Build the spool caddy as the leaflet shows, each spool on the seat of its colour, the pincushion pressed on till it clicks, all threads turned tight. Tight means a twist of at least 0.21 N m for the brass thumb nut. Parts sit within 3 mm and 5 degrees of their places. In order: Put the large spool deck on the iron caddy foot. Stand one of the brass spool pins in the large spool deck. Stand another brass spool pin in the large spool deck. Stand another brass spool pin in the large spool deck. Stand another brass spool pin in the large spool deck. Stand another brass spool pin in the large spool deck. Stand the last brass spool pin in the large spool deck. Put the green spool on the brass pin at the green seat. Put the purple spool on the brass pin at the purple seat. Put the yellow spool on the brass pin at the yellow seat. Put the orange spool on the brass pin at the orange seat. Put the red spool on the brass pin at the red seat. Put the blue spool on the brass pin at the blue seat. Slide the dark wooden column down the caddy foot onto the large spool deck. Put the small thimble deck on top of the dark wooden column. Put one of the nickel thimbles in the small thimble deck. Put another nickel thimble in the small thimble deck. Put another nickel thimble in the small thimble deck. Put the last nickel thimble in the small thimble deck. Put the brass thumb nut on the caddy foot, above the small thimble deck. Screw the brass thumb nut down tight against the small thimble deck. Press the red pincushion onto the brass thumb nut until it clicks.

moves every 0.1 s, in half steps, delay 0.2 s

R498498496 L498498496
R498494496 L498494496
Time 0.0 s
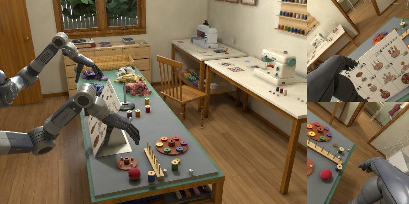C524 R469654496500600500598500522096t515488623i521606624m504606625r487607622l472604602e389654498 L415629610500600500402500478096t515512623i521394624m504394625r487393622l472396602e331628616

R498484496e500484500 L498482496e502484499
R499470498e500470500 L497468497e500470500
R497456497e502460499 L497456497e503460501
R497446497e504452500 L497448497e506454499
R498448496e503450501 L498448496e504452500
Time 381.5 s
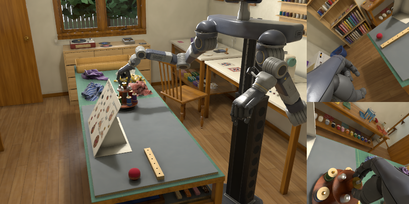C524 R449670709500600500403500523021t511529624i524565625m507565625r490540562l479539556e547639728 L585638506500600500593500536019t515477624i515430625m507457574r490460566l479461559e656644535

R503498503500528500500t512537483r500500497l500500498
R503498503500518500500l500501498
Rt514536483m500482492r500501498l500501498
hold
Rt515536483i497481493m501483492l500501498
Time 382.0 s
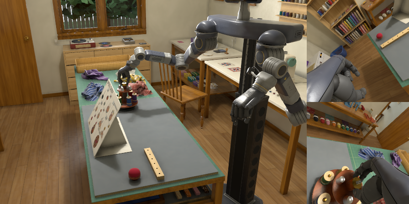C524 R450670709500600500409500541018t508530623i524564625m504563624r490540558l479540553e545640727 L586638506500600500593500536019t515477624i515430625m507457574r490460566l479461559e656644535

R503498503500504500500t516536483r499501499
R503498501500518500500
R502498499502532499500
R502498499500538500500t516537482i496480492r500501499
R502498499500538500500
R503498501500524500500e481494493
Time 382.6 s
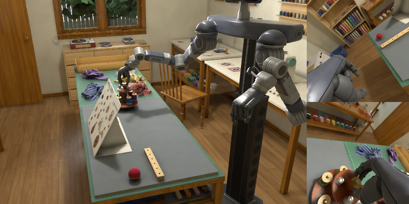C524 R450670710500600500416500554018t509530623i525564625m507563625r490541557l478541551e542640725 L586638506500600500593500536019t515477624i515430625m507457574r490460566l479461559e656644535

Rt519537482m498482491r500502499
hold
hold
Rt511520494i497490497m500491497r500499500
R502498499t499500500i500499500m502502501
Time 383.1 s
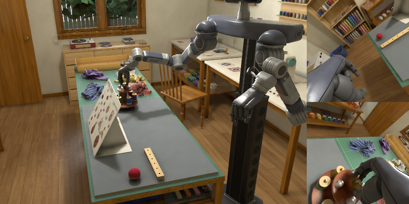C524 R450670710500600500424500565017t508531623i525564625m505562624r490543556l478541551e540640724 L586638506500600500593500536019t515477624i515430625m507457574r490460566l479461559e656644535

Rt499498500i500501500m502504501
Rt500497500i500502500m502504500
R502498499t501497500i499503500m501504500
R502492499t503491500i500508500m500508500r500499502l500499501
R502474499t506487500i499511500m500511500r500498506l501497503
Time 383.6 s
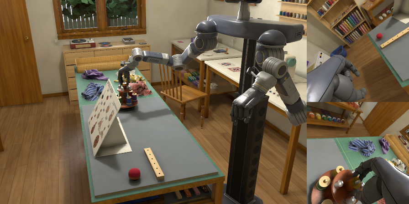C524 R450670710500600500424500565024t507528623i526567625m506565625r490542556l478541551e540640724 L585638506500600500593500536019t515477624i515430625m507457574r490460566l479461559e656644535

R504454500t506491501i499507500m500508500r500500505l501498505
R503442501t504496501r500499503l500499503
R503436501t502500501i499500500r500500502l500500502
R503440501r500500502l500500502e480466509
R503450501t501501500r500500502
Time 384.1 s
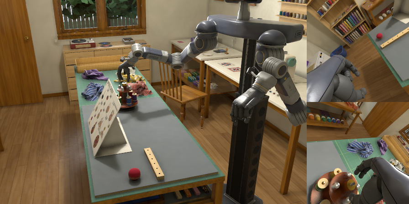C524 R450660710500600500424500565045t514516624i524576625m507576625r490541561l478539555e537635725 L586638506500600500593500536019t515477624i515430625m507457574r490460566l479461559e656644535

R502470499r500500502
Rr500500502l501500502
R503498501r500500502
Rr500500502
Rl500500501
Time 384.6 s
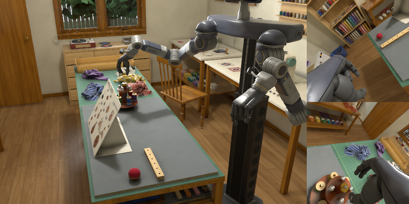C524 R450651709500600500424500565044t515517624i524576625m507576625r490541565l479539559e534631726 L586638506500600500593500536019t515477624i515430625m507457574r490460566l479461560e656644536

hold
B501503500
B505513500
B510526500
B515539500
B518548501
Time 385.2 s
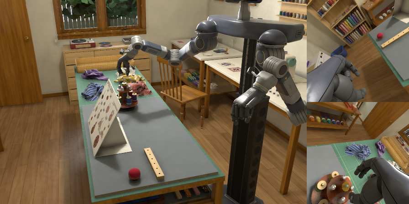C524 R451652706500600499424500566044t515517624i524576625m507576625r490541566l479539559e536631720 L586637502500600499593500536019t515477624i515430625m507457574r490460566l479461559e658644530

B520553501
B521554500
B520550500
B516542500
B512531501
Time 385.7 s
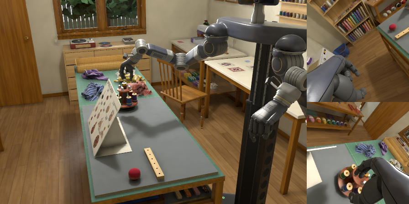C524 R459651673500600501424499565044t515517624i524576625m507576625r490541566l479539559e544631691 L596639470500600500593500536019t515477624i515430625m507457574r490460566l479461559e666644501

B507519500
hold
hold
hold
hold
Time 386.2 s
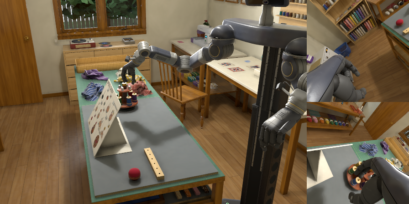C524 R462651665500600500424500565044t515517624i524576625m507576625r490541566l479539559e547631682 L598638462500600500593500536019t515477624i515430625m507457574r490460566l479461560e668644491

hold
hold
hold
hold
hold
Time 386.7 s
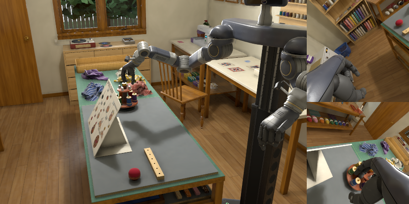C524 R462651665500600500424500565044t515517624i524576625m507576625r490541566l479539559e546631682 L598638461500600500593500536019t515477624i515430625m507457574r490460566l479461560e668644492

hold
R526504484500492500500t500493500i500507500m500507500
R550510460500484500500t500487500i500513500m500514500
R559520431500478500500e527532496
R554526405500474500500e517530488
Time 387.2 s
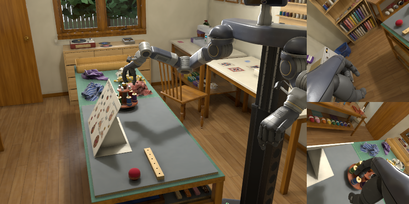C524 R467652661500600500421500561055t515512624i524582625m507582625r490541566l479539559e550634682 L598638462500600500593500536019t515477624i515430625m507457574r490460566l479461560e668644492

R545530392500472500500e503528479
R538532386499470498500e495526474
R533534384499470498500e486522469
R527534382500470500500e478518466
R526534383500470500500e472514462
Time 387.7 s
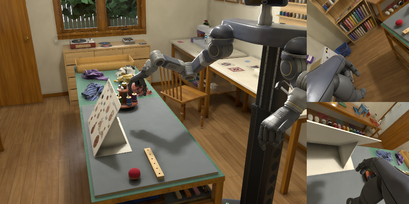C524 R478661632500600500407500537070t515505624i524589625m507590625r490541566l479539559e551642676 L598638462500600500593500536019t515477624i515430625m507457574r490460566l479461559e668644492

R524532384499470498500e469512457
R521532383497470499500e466508454
R517534382498472501500e464506450
R517534382498472501500e464504444
R514532381500470500500e462500440
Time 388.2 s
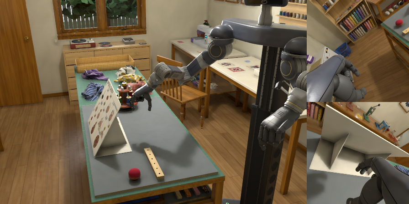C524 R484670599500600500400500510070t515505624i524589625m507590625r490541566l479539559e542644664 L598638462500600500593500536019t515477624i515430625m507457574r490460566l479461559e668644492

R512532382500470500500e462496436
R510532383498470501500e463494433
R508532382498470501500e466492430
R506532383498470501500e470488424
R501532383498472501500e472484420
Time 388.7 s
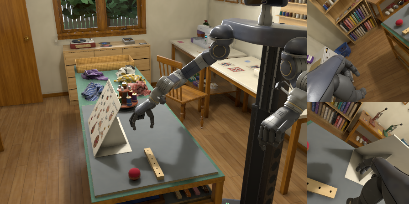C524 R487680565500600501402500481070t515505624i524589625m507590625r490541566l479539559e531643646 L598638462500600500593500536019t515477624i515430625m507457574r490460566l479461559e668645492

R497532383498472501500e477482416
R493532382498470501500e482480412
R487530385498470501500e487476409
R479530391498472501500e494472406
R471526403496474502500e502470407
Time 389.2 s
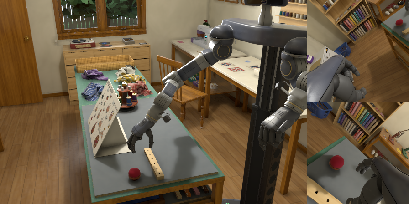C524 R486690532501600501411501455070t515505624i524589625m507590625r490541566l479539559e525638622 L598638462500600500593500536019t515477624i515430625m507457574r490460566l479461560e668645492

R465516433496480502500e505474429
R465506466496488502500
R477500488
hold
R498496505498500501500
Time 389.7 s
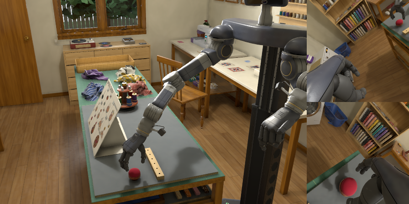C524 R478695515500600500419501441070t515505624i524589625m507590625r490541566l479539559e526632605 L598638461500600500593500536019t515477624i515430625m507457574r490460566l479461560e668644492

R498498505
hold
R501502502
R502514504
R500530504
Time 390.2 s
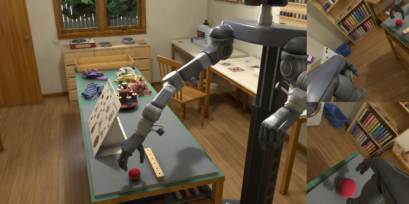C524 R478695516500600500419500441070t515505624i524589625m507590625r490541566l479539559e526632605 L598638462500600500593500536019t515477624i515430625m507457574r490460566l479461559e668644492

R501536506
R502536505
R502536504
R500534504
R500520504
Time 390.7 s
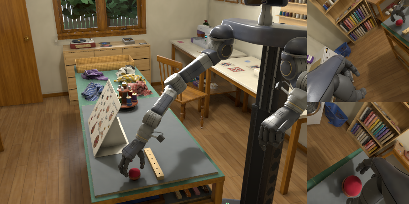C524 R478704516500600500419500441070t515505624i524589625m507590625r490541566l479539559e529635603 L598638462500600500593500536019t515477624i515430625m507457574r490460566l479461559e668644492

R502504504
hold
hold
hold
hold
hold
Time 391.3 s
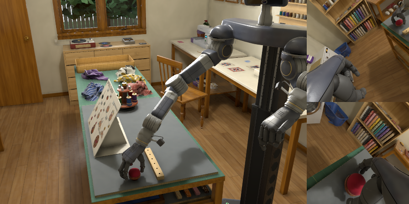C524 R478707516500600500419500441070t515505624i524589625m507590625r490541566l479539559e530636603 L598638462500600500593500536019t515477624i515430625m507457574r490460566l479461559e668644492

R500496504
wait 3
Rt500506500i500494500m500495500
hold
Rt500506500m500495500
Rt500505500i500495500m500495500
Rt500504500i500495500m500495500
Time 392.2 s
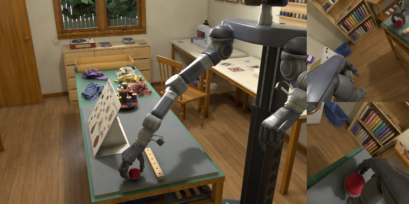C524 R478707516500600500419500441060t515509624i524584625m507586625r490541566l479539559e529636603 L598638462500600500593500536019t515477624i515430625m507457574r490460566l479461559e668644492

Rt500504500i500495500m500495500
Rt500504500i500495500m500495500
Rt500504500i500495500m500495500
Rt500499500i499500500m500496500
Ri500501500m500496500
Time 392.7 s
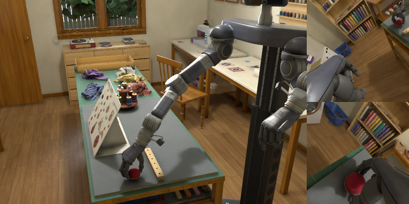C524 R478707516500600500419500441050t515514624i524578625m507578625r490541566l479539559e529636603 L598638462500600500593500536019t515477624i515430625m507457574r490460566l479461559e668644492

Rt501508500i499496500m500498500
Rt502525496i499488499m499491498r500500498l500501498
Rt503539489i498481496m499485495r500500497l501500497
Rt504541487i498479495m499482494
R509488511500502500500t504541486i498476494m500480493r500500497l501501497
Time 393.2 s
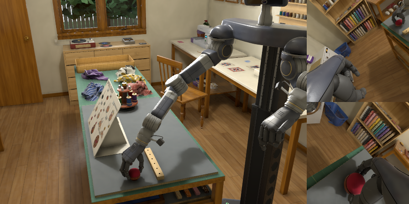C524 R478707516500600500419500441046t515516625i523577626m506576625r490541565l479539558e529636603 L598638462500600500593500536019t515477624i515430625m507457574r490460566l479461559e668644492

R523468527500508500500m500479493r500500497l501500498
R528456557500514500500l500500498e482512572
R528454595500522500500r500500497l500500498e487518596
R520456621500526500500e498524606
R512458627502528499500
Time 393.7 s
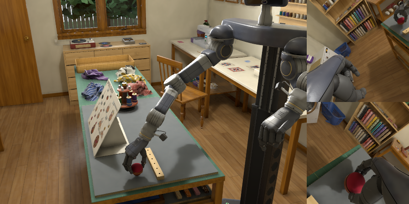C524 R482700525500600500415499448044t515517624i524577626m506575625r490540561l479539555e527639618 L598638461500600500593500536019t515477624i515430625m507457574r490460566l479461559e668644492

R503460628501528497500r499501497l500501498
R498460626501528497500e523516589
R496460625502528499500e525510583
R495462628502528499500e530510576
R493462629502528499500r500502499l500501499e535508572
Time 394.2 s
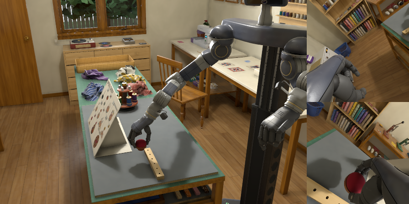C524 R484688559499600499404499472044t515517624i524577626m506575625r490541557l479541552e533645645 L598638462500600500593500536019t515477624i515430625m507457574r490460566l479461559e668644492

R490464628502528499500e535502567
R487464627501528497500e535498563
R487464627501528497500e537498558
R486464627502528499500e537496553
R484464628502528499500e536492550
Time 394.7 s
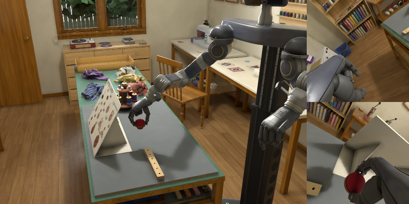C524 R481678593500600499400500499044t515517624i524577626m506575625r490543556l478542551e544646664 L598638462500600500593500536019t515477624i515430625m507457574r490460566l479461559e668644492

R483464626502528499500t503538488i498478495m500482494e534488546
R482464625502528499500t502534490i498480495m500483495e530486541
R482466625500528500500t502529492i498482496m500486496e526484539
R480468625500528500500e523482536
R478468626502528499500e518480529
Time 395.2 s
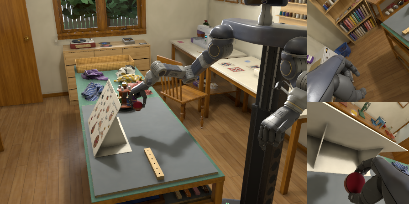C524 R476668627500600500403500525044t514517624i524577625m507575625r490543556l478542551e554643677 L598638462500600500593500536019t515477624i515430625m507457574r490460566l479461559e668644492

R478468625502528499500e512478527
R475470624500528500500e507476525
R475470624500528500500t503532491i498482496m499485495e502472523
R472470623501528502500t503536489i498480495m499483494e497470521
R468474622501528502500t504540487i497478495m499481494e490468518
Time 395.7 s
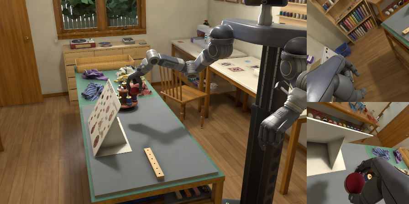C524 R470660662500600499413501550045t514516624i524577625m507575625r490543556l478542551e557637685 L598638462500600500593500536019t515477624i515430625m507457574r490460566l479461559e668644492

R466478623501528502500t504541486i497477494m500480493e482464515
R463480620501528502500e474460510
R457486614503528501500e464458503
R450496602503526501500e453458493
R452506577501520502500e451468485
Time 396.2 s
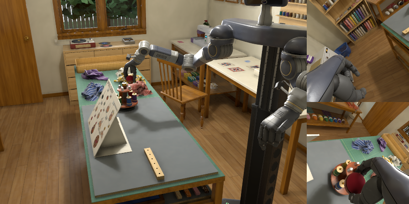C524 R460654695500600499430501571044t514516624i524577625m506575625r490543556l478542551e552627688 L598638462500600500593500536019t515477624i515430625m507457574r490460566l479461560e668644492

R460514542501514502500e459478482
R474514516503508501500
hold
R501500497t504538488i498478495m499482494
Rt503530492i498483496m500486496
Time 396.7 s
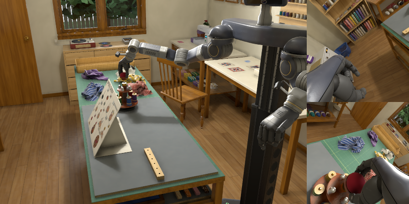C524 R449657710500600499441501581044t514516624i524577625m506575625r490543556l478542551e543621685 L598638462500600500593500536019t515477624i515430625m507457574r490460566l479461559e668644492

hold
hold
Ri498483497
R503500497
hold
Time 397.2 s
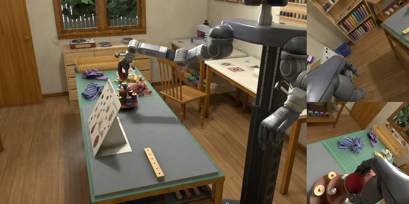C524 R449657710500600500441500580045t514516624i524577625m507575625r490543556l478542551e543621685 L598638462500600500593500536019t515477624i515430625m507457574r490460566l479461559e668644492

hold
hold
R506502499
R508510498
R506514499498500501500
R504512500
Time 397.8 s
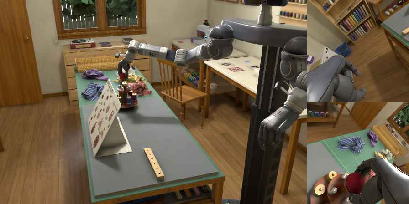C524 R450658709500600500441500581045t514516624i524577626m507575625r490543556l478542551e544622685 L598638462500600500593500536019t515477624i515430625m507457574r490460566l479461559e668644492

R504514500t504532492i498481496m499485496
R504516498t504536489i498479495m499483494
R503514497t505540487i498477494m499481493
R503518497t505542486i497476494m500480493
R501518497m500481494
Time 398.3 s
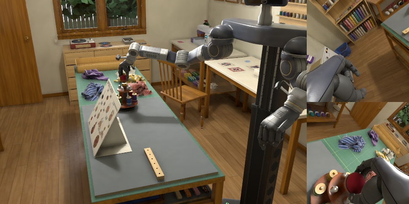C524 R450661710499600500441499580044t514516624i524577625m506575625r490543556l478542551e544624684 L598638462500600500593500536019t515477624i515430625m507457574r490460566l479461559e668644492

R501518497t505541486
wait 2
R504510498
R504504498
R504498498
R503494497
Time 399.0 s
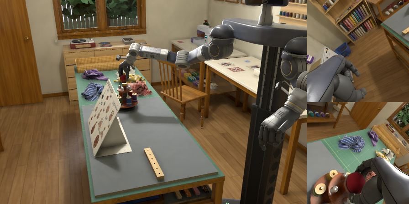C524 R450661710499600500441500580044t514517624i523577625m506575625r490543556l478542551e544624684 L598638462500600500593500536019t515477624i515430625m507457574r490460566l479461559e668644492

R503494497
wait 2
Rt502522496i499488498m500490497
R503494497t500499500i500499500m500499500
Rt500498500i500501500m500501500
Rt500498500i500503500m500502500
